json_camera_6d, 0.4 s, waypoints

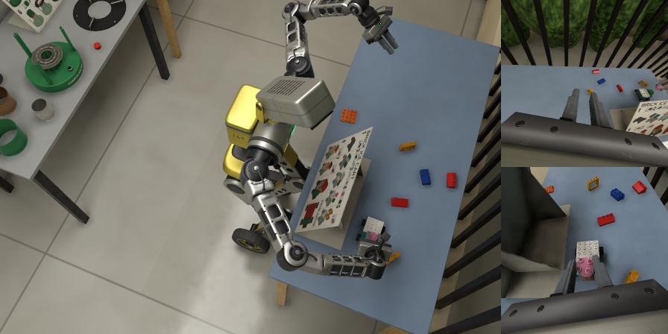R 455 256 1823, 21 -38 90, 97 20 -14, 30. L 528 -441 1835, 67 68 29, -61 73 -30, 20. Base. Camera 1914, -4 -42 -91
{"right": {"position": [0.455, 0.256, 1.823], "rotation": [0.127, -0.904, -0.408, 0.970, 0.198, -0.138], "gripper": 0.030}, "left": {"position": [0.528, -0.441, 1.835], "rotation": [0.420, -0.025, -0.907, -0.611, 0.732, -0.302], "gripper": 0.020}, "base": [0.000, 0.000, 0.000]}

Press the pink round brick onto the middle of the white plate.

{"right": {"position": [0.474, 0.237, 1.838], "rotation": [-0.006, -0.918, -0.396, 0.998, 0.017, -0.056], "gripper": 0.000}, "left": {"position": [0.528, -0.441, 1.835], "rotation": [0.424, -0.026, -0.905, -0.612, 0.729, -0.308], "gripper": 0.020}, "base": [0.000, 0.000, 0.000]}
